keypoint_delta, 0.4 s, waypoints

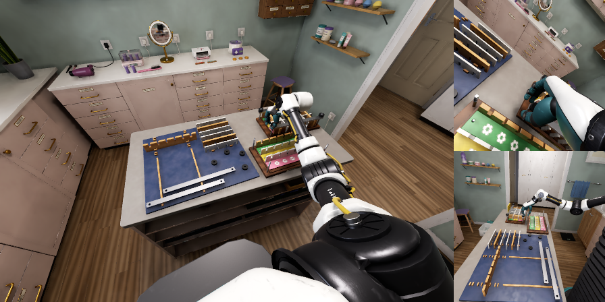R 218 541 662, -4 100 4, -40 -5 91, 23, tips 14 27 125, 23 66 126, 6 66 125, -10 40 66, -21 39 60. Base. Head -26 48. Camera 674, -1 75 67, 100 1 0

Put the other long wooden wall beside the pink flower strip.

R491501504501500499501500499t500500500i500501500m500500500r500500500l500500500 B534569612
